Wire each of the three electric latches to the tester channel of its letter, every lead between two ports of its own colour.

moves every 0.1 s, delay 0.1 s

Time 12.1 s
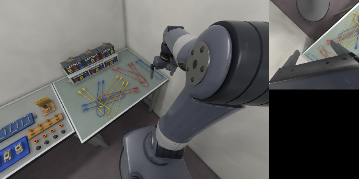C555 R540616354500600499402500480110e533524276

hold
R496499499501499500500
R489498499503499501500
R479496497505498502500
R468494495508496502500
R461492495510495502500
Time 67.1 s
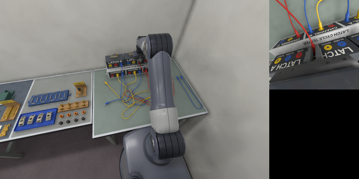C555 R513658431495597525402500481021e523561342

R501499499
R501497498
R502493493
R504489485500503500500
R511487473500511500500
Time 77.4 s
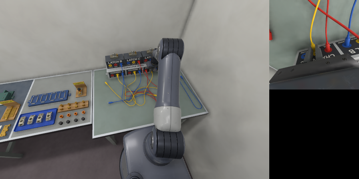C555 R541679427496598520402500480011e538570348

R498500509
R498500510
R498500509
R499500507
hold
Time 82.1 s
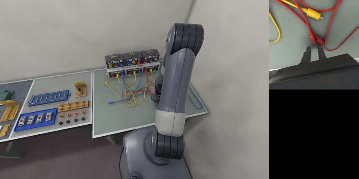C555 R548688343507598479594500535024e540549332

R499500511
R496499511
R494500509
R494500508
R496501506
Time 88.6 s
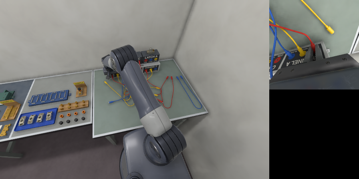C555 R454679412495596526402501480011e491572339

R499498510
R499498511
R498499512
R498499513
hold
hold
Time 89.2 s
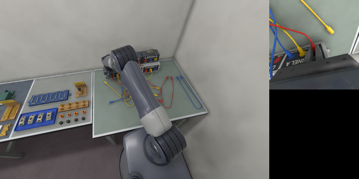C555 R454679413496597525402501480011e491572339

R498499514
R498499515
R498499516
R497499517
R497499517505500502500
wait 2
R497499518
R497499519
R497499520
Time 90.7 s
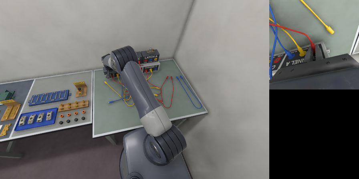C555 R454679413496597524402501480011e491572340

R501499500505500502507
R501499501503500501500
R501499501
hold
R501498499
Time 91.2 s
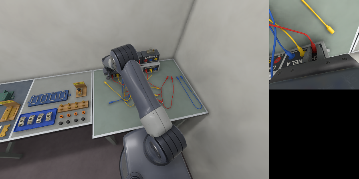C555 R454679411494596528402500480018e491570337

R502498496
hold
hold
R500499499
R500499499500500500482
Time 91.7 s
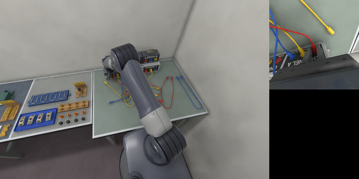C555 R455679410494596529402500480018e491569337

R501499499
hold
hold
R501499501
R500499504
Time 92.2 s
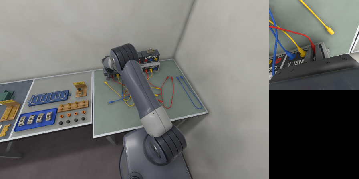C555 R454679411494596529402500480011e491570337

R499499508
R499499511
R498499512
R498499512
hold
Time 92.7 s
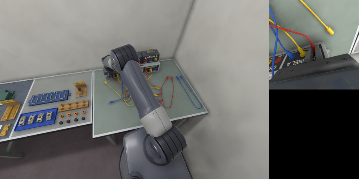C555 R454679412495596526402501480011e491571339

hold
R500499506
R501499501503500501513
hold
R501499501
hold
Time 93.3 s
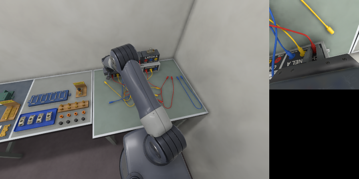C555 R454679411495596528402500480024e491570337

R501498497
R502493493
R504487485
R507481472
R510477461
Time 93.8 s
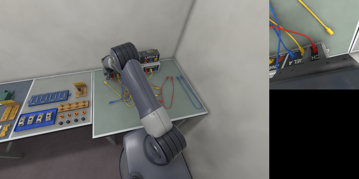C555 R456674404495596529402501480024e492563332

R513478452500501500500
R516484449500503500500
R522490448500506500500
R527496451500509500500
R534500457499514500500
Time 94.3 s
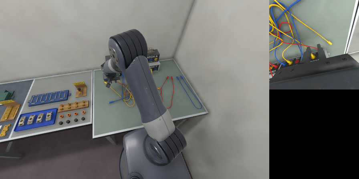C555 R464667380496595530401500486024e498545317

R540503466499519500500
R547505484499525500500
R553507498499530500500
R557508508499534500500
R558507512499536500500
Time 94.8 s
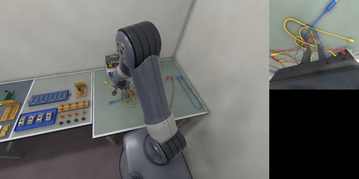C555 R488670369509596527405500531024e506541316

R559508513499536500500
R558508514499536500500
R558507514500536500500
R557507513500536500500
R557507512500536500500
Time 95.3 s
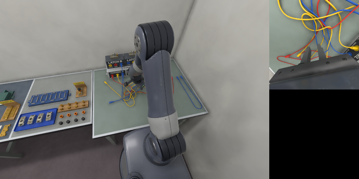C555 R520674376523596514447500585024e519545326

R556508512500536500500
R553507512500534500500
R549506511500531500500
R537504508500523500500
R524503505500515500500
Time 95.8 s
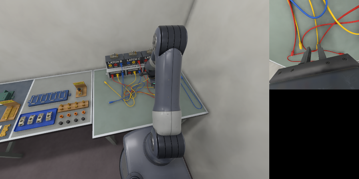C555 R549678382526597497508501600024e533552335

R511501501500507500500
hold
R500499500
hold
hold
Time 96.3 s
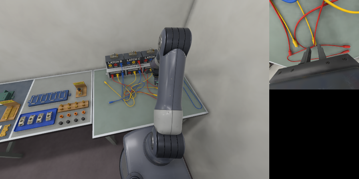C555 R553679383525597494518501598024e535554336

hold
hold
hold
R500500499
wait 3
R500497491501505500500
R501495480501510500500
R502493465500516500500
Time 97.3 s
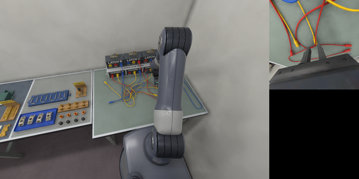C555 R553678379525597494524500597024e535552335

R503494453500522500500
R503499448500525500500
R502504449500525500500
R502505462500519500500
R501504474499512500500
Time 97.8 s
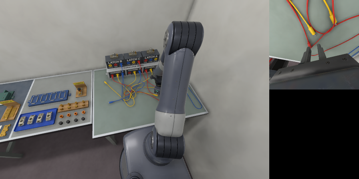C555 R554678355521597484562500579024e537545327

R500503487499506500500
hold
hold
hold
hold
R499504501500499500496
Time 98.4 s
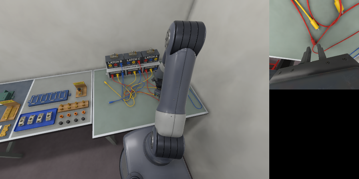C555 R553679351520596482566500575024e538545327

R497510501
R497514501500499500500
R498517501
R499515501
R500512499
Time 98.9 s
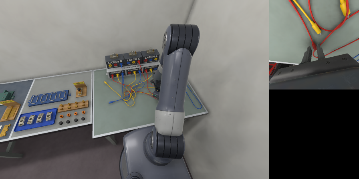C555 R552686352520596482565500576020e537550333

R501507499
hold
R500500499
R500500499500499500480
hold
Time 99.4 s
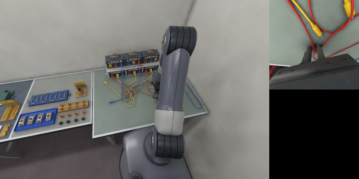C555 R552688352520596483564500577018e537552335

hold
hold
hold
hold
R500494500
R500486501
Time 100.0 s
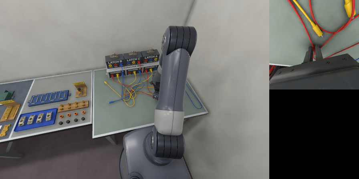C555 R552686352520596483564500577011e537551334

R499478505500495500500
R497474511500487500500
R495475520500477500500
R493480528500469500500
R491483535500464501500
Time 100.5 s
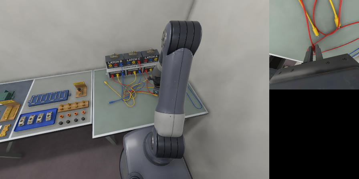C555 R550674363525596492529501596011e534544326

R490484536500461501500
R489484536500461500500
R489483537500460500500
R489484537500460500500
R488484536501460500500
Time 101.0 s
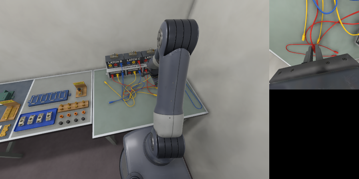C555 R544667382524597508463501593011e531543325

R488484536500460501500
R488484535500461501500
R488485535500461500500
R487484535500460500500
R487484534500460500500
